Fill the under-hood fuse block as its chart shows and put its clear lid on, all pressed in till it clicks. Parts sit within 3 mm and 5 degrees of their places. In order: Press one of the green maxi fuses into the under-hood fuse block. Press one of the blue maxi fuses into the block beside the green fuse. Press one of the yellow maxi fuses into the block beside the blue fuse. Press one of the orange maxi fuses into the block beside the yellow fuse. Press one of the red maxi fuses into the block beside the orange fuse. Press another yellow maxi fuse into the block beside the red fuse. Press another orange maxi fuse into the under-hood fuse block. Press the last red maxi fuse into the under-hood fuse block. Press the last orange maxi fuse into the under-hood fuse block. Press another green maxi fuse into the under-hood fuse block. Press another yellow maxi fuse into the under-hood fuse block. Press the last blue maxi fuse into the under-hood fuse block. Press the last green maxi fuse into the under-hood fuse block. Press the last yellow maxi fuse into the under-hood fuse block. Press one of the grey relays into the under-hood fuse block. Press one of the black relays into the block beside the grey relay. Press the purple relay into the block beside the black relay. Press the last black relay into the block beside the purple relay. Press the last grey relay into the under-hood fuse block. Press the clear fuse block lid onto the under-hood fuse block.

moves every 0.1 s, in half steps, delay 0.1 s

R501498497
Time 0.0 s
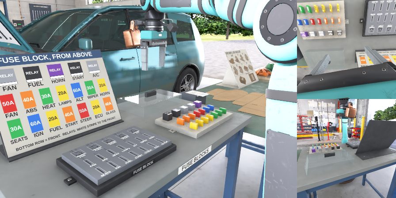C517 R507537463500600500446500416110

E502508
E506527
E511544
E511547
hold
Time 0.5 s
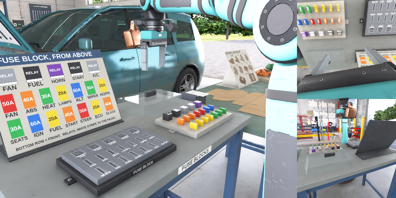C517 R507537463500600500446500416110

hold
hold
hold
hold
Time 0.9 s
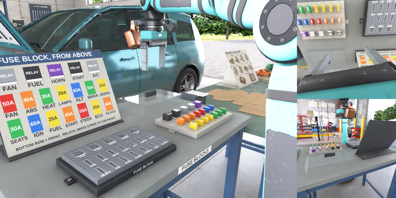C517 R507537463500600500446500416110

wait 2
R518504498500502500460
R536512500500504500460
R564522504500506500460
R585532506500508500460
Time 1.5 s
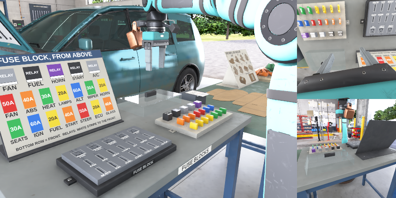C517 R510538463500600500445500417069

R607542508500508500462
R622548509502510499500
R632552510502510499500
R637552509502510499500
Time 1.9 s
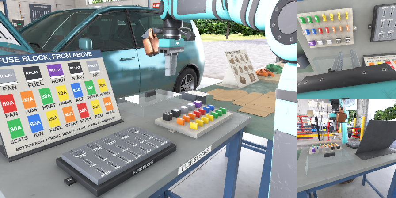C517 R525544465500600500441500419023

R637554510502510499500
R637558511500510500500
R635562511500510500500
R631566510500510500500
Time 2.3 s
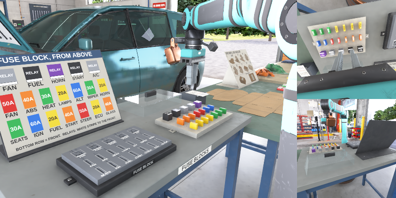C517 R546553467500600500437500423023

R619568508502510499500
R603570507502510499500
R579568505
R556562503501506499500
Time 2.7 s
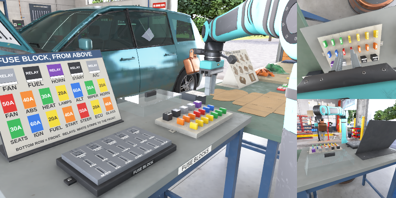C517 R564564468499600500433499426023

R534548501
R518536499
hold
R503510497
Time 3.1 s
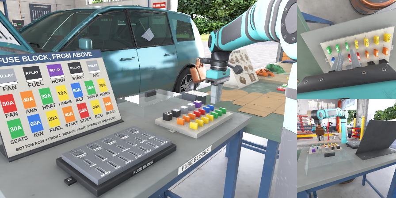C517 R570572469500600500431500427023

hold
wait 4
R500496497
R502494496
hold
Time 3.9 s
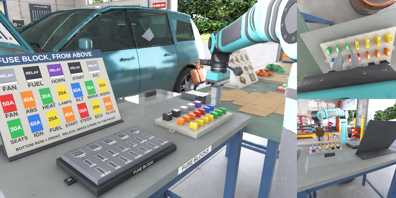C517 R570573469500600500431500427023

hold
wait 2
R497510494
R494526494
R494546494
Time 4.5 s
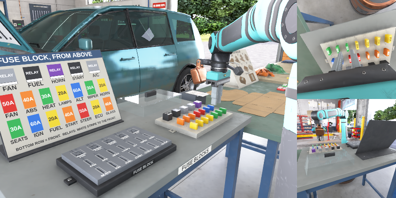C517 R570573469500600501431500427023

R497558497
R499556496
R500546497
R502532496
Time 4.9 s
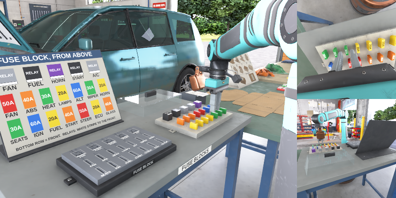C517 R569580468500600500431500427023

R500518497
hold
R500502497
hold
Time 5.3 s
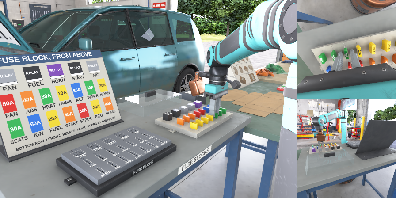C517 R569585468500600500431500427023

R503498497500500500476
hold
R500498497
R500498497
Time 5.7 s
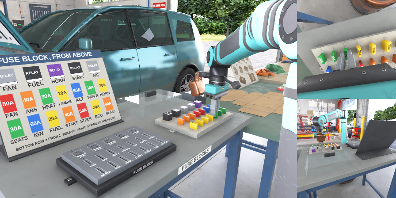C517 R569585468500600500431500427008

hold
R500496497
R500486497
R500470497
R497448494
R492426488
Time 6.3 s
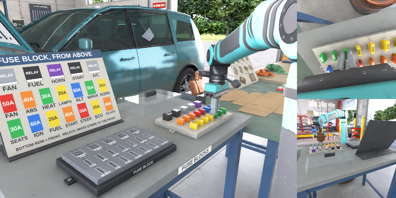C517 R569583468500600500431500427007

R474416470
R449422443
R424440420
R408462403
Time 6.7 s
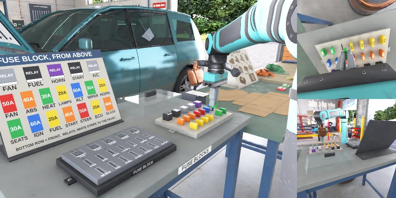C517 R565572464500600501431500427007

R401482395
R398492393
R397496391
R396498390
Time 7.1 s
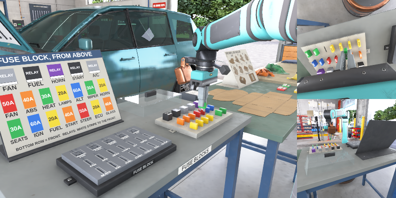C517 R550569448500600501431501427007

R397498388
R396498390
R396498390
R396500390
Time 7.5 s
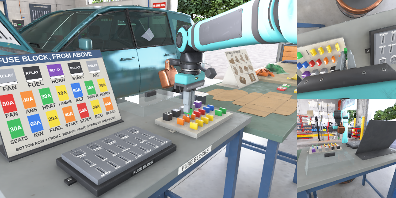C517 R534569432501600501431501427007

R396500390
R396498390
R396498390
R396498390
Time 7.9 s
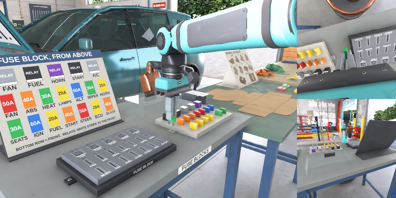C517 R518569416501600501431501427007

R397500391
R397500391
R397498391
R396498390
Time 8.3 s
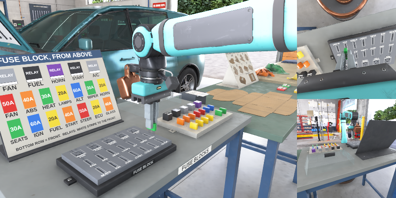C517 R502569399501600501431501427007

R396498390
R396500390
R401504395
R408512405
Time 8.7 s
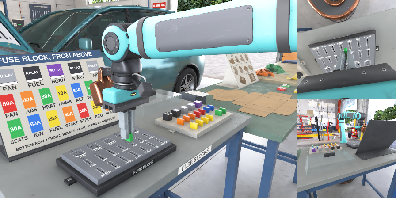C517 R486569383501600501431501427007

R423520421
R442530442
R463532461
R481530477
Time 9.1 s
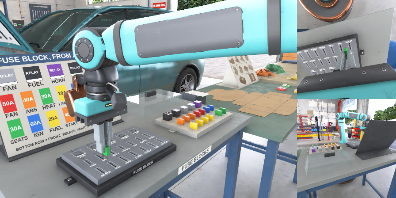C517 R475572371500600501431501427007

R492520488
hold
hold
R500500500
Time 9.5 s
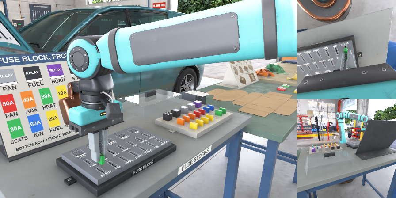C517 R473575369500600501431500427007

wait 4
R503500500
hold
hold
R504506502
R504514502
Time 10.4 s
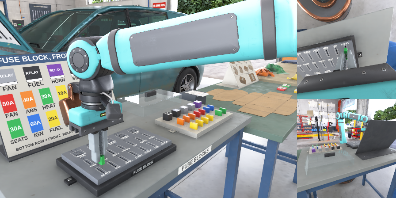C517 R473576369500600500431500427007

R504520502
R503524500
R501526499
R501530499
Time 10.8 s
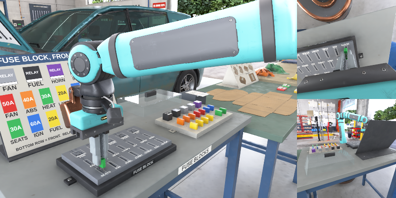C517 R473578370500600500431500427007

R503534500
R503536500
hold
R503524500
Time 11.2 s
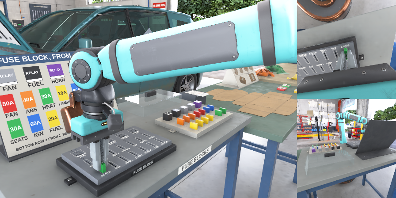C517 R473581370499600500431500427008

R501512499
R501498499
R501494499
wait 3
R503494500500500500516
hold
hold
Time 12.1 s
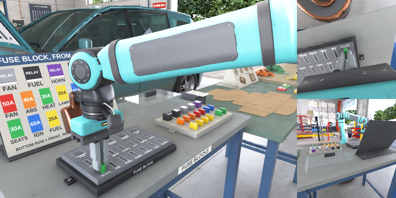C517 R473581370500600501431500427014

hold
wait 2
R501494499
R503480500
R507464504
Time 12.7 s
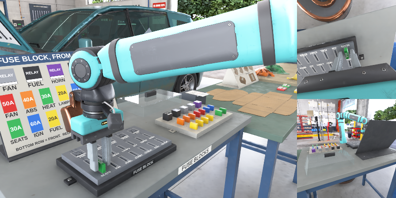C517 R473581370500600501431500427023

R523452525
R541450549
R564462577
R581476597
